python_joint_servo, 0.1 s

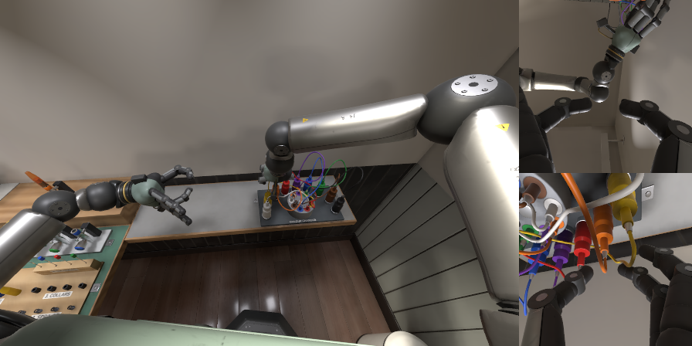R joints 106 11 -114 101 -68 -19 92, 600 -21 1003, 51 -2 -86, 4 100 0, 30, tips 0 -24 145, 23 47 147, 0 23 147, -23 44 146. L joints -20 61 17 120 -38 48 -40, 430 215 1145, 23 -97 5, 97 23 4, 30, tips 0 25 129, 23 -101 131, 0 -23 130, -23 -100 132. Torso joints 785. Base. Camera 135 9 1512, 69 6 -72, 8 -100 0
right.servo_j([1.850, 0.189, -1.986, 1.767, -1.184, -0.338, 1.606])
right.gripper.move(0.030)
right.move_thumb(0.000, -0.024, 0.145)
right.move_index(0.023, 0.047, 0.147)
right.move_middle(0.000, 0.023, 0.147)
right.move_ring(-0.023, 0.044, 0.146)
left.servo_j([-0.355, 1.063, 0.304, 2.098, -0.659, 0.840, -0.690])
left.gripper.move(0.030)
left.move_thumb(0.000, 0.025, 0.129)
left.move_index(0.023, -0.101, 0.131)
left.move_middle(0.000, -0.023, 0.130)
left.move_ring(-0.023, -0.100, 0.132)
torso.move(0.785)
base.move(0.000, 0.000, 0.000)

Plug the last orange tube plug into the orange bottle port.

right.servo_j([1.888, 0.188, -1.979, 1.781, -1.197, -0.303, 1.620])
right.move_index(0.023, 0.048, 0.147)
right.move_middle(0.000, 0.023, 0.146)
left.servo_j([-0.354, 1.063, 0.302, 2.097, -0.658, 0.840, -0.691])
left.move_index(0.023, -0.103, 0.129)
left.move_ring(-0.023, -0.104, 0.128)
